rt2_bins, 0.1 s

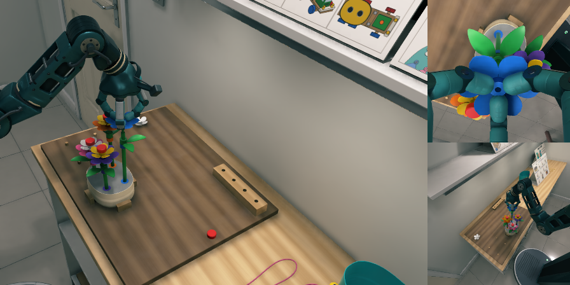R 432 -89 1068, -3 2 -100, -100 -2 3, 12, tips 0 -15 136, 12 7 136, -13 7 136. Base. Camera 119 -850 1634, 49 62 -61, 82 -58 7

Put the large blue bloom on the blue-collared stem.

0 128 128 126 128 128 128 255 128 128 128 128 128 128 128 128 128 128 128 128
